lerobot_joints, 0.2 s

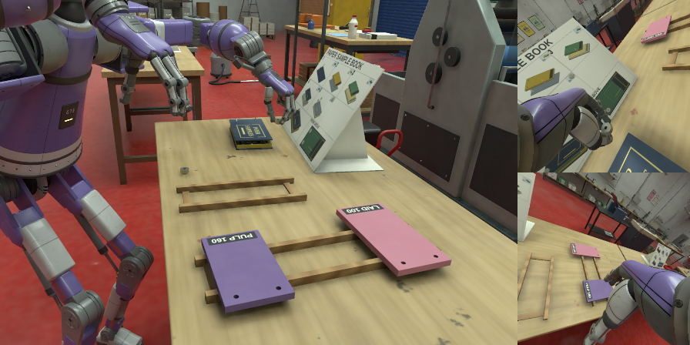R joints 144 62 -87 130 -99 87 -112, 449 -184 252, 0 0 -100, 100 0 0, 96, tips 15 -12 123, 21 106 124, 4 106 125, -13 107 122. L joints 107 87 -83 121 62 -58 45, 474 355 86, 0 -1 -100, -100 -4 0, 14, tips 15 -32 124, 24 -62 126, 6 -60 125, -11 -43 56. Torso joints 394. Base. Camera 860 -716 419, -35 84 -41, 92 39 3
{"right_j1.pos": 144.1, "right_j2.pos": 62.3, "right_j3.pos": -87.5, "right_j4.pos": 130.0, "right_j5.pos": -99.5, "right_j6.pos": 87.4, "right_j7.pos": -112.2, "right_grip.pos": 100, "right_thumb_x.pos": 15.0, "right_thumb_y.pos": -12.0, "right_thumb_z.pos": 123.1, "right_index_x.pos": 21.1, "right_index_y.pos": 105.6, "right_index_z.pos": 124.2, "right_middle_x.pos": 4.0, "right_middle_y.pos": 106.3, "right_middle_z.pos": 125.3, "right_ring_x.pos": -12.5, "right_ring_y.pos": 106.7, "right_ring_z.pos": 121.6, "left_j1.pos": 107.2, "left_j2.pos": 87.2, "left_j3.pos": -82.5, "left_j4.pos": 121.3, "left_j5.pos": 62.4, "left_j6.pos": -58.0, "left_j7.pos": 44.7, "left_grip.pos": 14, "left_thumb_x.pos": 14.8, "left_thumb_y.pos": -32.4, "left_thumb_z.pos": 124.4, "left_index_x.pos": 24.3, "left_index_y.pos": -62.1, "left_index_z.pos": 125.6, "left_middle_x.pos": 6.3, "left_middle_y.pos": -60.3, "left_middle_z.pos": 125.1, "left_ring_x.pos": -10.7, "left_ring_y.pos": -43.4, "left_ring_z.pos": 56.3, "t1.pos": 394.1, "forward.pos": 0.0, "left.pos": 0.0, "turn_left.pos": 0.0}

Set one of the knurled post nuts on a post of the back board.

{"right_j1.pos": 144.0, "right_j2.pos": 62.7, "right_j3.pos": -87.5, "right_j4.pos": 130.0, "right_j5.pos": -99.5, "right_j6.pos": 87.2, "right_j7.pos": -112.5, "right_grip.pos": 100, "right_thumb_x.pos": 14.9, "right_thumb_y.pos": -12.0, "right_thumb_z.pos": 123.1, "right_index_x.pos": 21.1, "right_index_y.pos": 105.6, "right_index_z.pos": 124.3, "right_middle_x.pos": 3.9, "right_middle_y.pos": 106.3, "right_middle_z.pos": 125.3, "right_ring_x.pos": -12.6, "right_ring_y.pos": 106.7, "right_ring_z.pos": 121.6, "left_j1.pos": 107.2, "left_j2.pos": 86.9, "left_j3.pos": -82.5, "left_j4.pos": 121.4, "left_j5.pos": 62.3, "left_j6.pos": -58.4, "left_j7.pos": 45.0, "left_grip.pos": 0, "left_thumb_x.pos": 15.8, "left_thumb_y.pos": -37.4, "left_thumb_z.pos": 122.3, "left_index_x.pos": 22.4, "left_index_y.pos": -57.1, "left_index_z.pos": 123.6, "left_middle_x.pos": 6.3, "left_middle_y.pos": -59.3, "left_middle_z.pos": 124.1, "left_ring_x.pos": -10.7, "left_ring_y.pos": -43.5, "left_ring_z.pos": 56.4, "t1.pos": 394.1, "forward.pos": -30.7, "left.pos": 28.7, "turn_left.pos": 2.5}
